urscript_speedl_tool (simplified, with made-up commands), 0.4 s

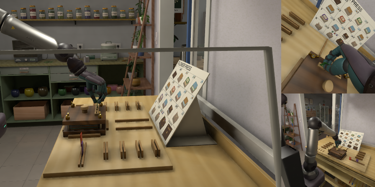R -185 305 1195, 3 100 3, 99 -3 13, 1, tips 15 39 124, 23 54 125, 6 55 125, -10 43 56, -22 41 51. Base. Camera 427, 0 23 97, 100 1 0

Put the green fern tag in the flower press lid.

speedl(in_tool([0.000, 0.000, 0.000, 0.00, 0.00, 0.00]), a=5)
rq_move(206)
set_thumb([0.000, -0.022, 0.001])
set_index([0.002, 0.023, 0.001])
set_middle([0.000, 0.021, 0.000])
set_ring([0.000, -0.007, 0.013])
set_little([0.000, -0.004, 0.012])
set_base([0.000, 0.000, 0.000])
